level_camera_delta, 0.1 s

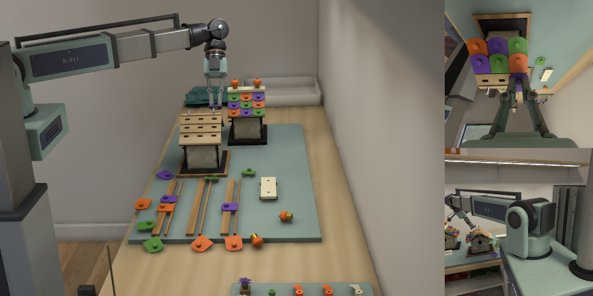R -48 524 1752, -4 86 -51, 100 1 -6, 11. Base. Camera 730, -2 36 93, 100 5 0

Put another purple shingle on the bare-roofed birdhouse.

R499509497500500500489 B500500500
